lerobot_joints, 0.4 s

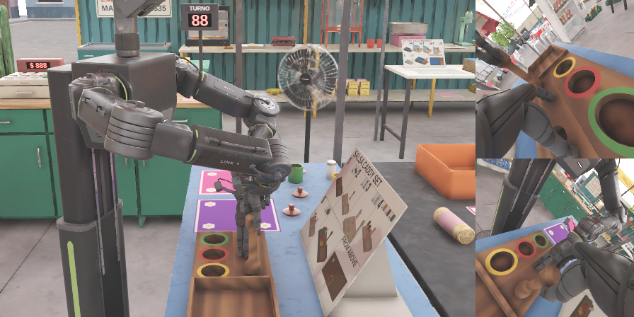R joints 91 48 -108 92 129 -70 -93, 455 -173 167, 1 0 -100, -55 83 0, 34, tips 13 14 105, 20 60 105, 5 61 105, -8 33 56, -18 33 50. L joints 66 24 -103 105 44 -39 27, 394 -64 42, 2 -2 -100, -33 94 -3, 81, tips 13 10 103, 20 -89 104, 5 -90 105, -9 -34 55, -18 -33 50. Torso joints 814. Base. Camera 768 -1231 670, -30 90 -31, 95 32 0
{"right_j1.pos": 91.3, "right_j2.pos": 48.0, "right_j3.pos": -108.0, "right_j4.pos": 91.9, "right_j5.pos": 129.3, "right_j6.pos": -69.9, "right_j7.pos": -92.8, "right_grip.pos": 42, "right_thumb_x.pos": 13.0, "right_thumb_y.pos": 13.9, "right_thumb_z.pos": 104.6, "right_index_x.pos": 20.0, "right_index_y.pos": 59.6, "right_index_z.pos": 105.4, "right_middle_x.pos": 5.3, "right_middle_y.pos": 61.4, "right_middle_z.pos": 104.9, "right_ring_x.pos": -7.9, "right_ring_y.pos": 33.3, "right_ring_z.pos": 55.8, "right_little_x.pos": -18.2, "right_little_y.pos": 32.6, "right_little_z.pos": 49.9, "left_j1.pos": 65.5, "left_j2.pos": 24.3, "left_j3.pos": -103.4, "left_j4.pos": 105.1, "left_j5.pos": 43.8, "left_j6.pos": -38.7, "left_j7.pos": 27.0, "left_grip.pos": 100, "left_thumb_x.pos": 13.2, "left_thumb_y.pos": 9.9, "left_thumb_z.pos": 102.6, "left_index_x.pos": 20.4, "left_index_y.pos": -89.1, "left_index_z.pos": 104.3, "left_middle_x.pos": 5.3, "left_middle_y.pos": -90.2, "left_middle_z.pos": 104.8, "left_ring_x.pos": -8.6, "left_ring_y.pos": -34.3, "left_ring_z.pos": 55.2, "left_little_x.pos": -17.8, "left_little_y.pos": -33.2, "left_little_z.pos": 49.6, "t1.pos": 813.6, "forward.pos": 0.0, "left.pos": 0.0, "turn_left.pos": 0.0}

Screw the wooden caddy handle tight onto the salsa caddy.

{"right_j1.pos": 97.2, "right_j2.pos": 59.8, "right_j3.pos": -116.7, "right_j4.pos": 110.5, "right_j5.pos": 109.5, "right_j6.pos": -37.8, "right_j7.pos": -38.7, "right_grip.pos": 17, "right_thumb_x.pos": 15.5, "right_thumb_y.pos": 46.9, "right_thumb_z.pos": 93.8, "right_index_x.pos": 18.1, "right_index_y.pos": 45.2, "right_index_z.pos": 101.0, "right_middle_x.pos": 4.8, "right_middle_y.pos": 48.4, "right_middle_z.pos": 100.3, "right_ring_x.pos": -7.9, "right_ring_y.pos": 33.4, "right_ring_z.pos": 53.2, "right_little_x.pos": -17.2, "right_little_y.pos": 33.6, "right_little_z.pos": 47.9, "left_j1.pos": 64.7, "left_j2.pos": 23.1, "left_j3.pos": -104.4, "left_j4.pos": 102.6, "left_j5.pos": 44.3, "left_j6.pos": -38.3, "left_j7.pos": 26.3, "left_grip.pos": 89, "left_thumb_x.pos": 13.8, "left_thumb_y.pos": 5.8, "left_thumb_z.pos": 103.5, "left_index_x.pos": 20.3, "left_index_y.pos": -89.3, "left_index_z.pos": 104.4, "left_middle_x.pos": 4.3, "left_middle_y.pos": -90.3, "left_middle_z.pos": 106.6, "left_ring_x.pos": -8.6, "left_ring_y.pos": -34.3, "left_ring_z.pos": 54.3, "left_little_x.pos": -18.4, "left_little_y.pos": -33.3, "left_little_z.pos": 49.2, "t1.pos": 818.4, "forward.pos": 0.0, "left.pos": 0.1, "turn_left.pos": 0.0}
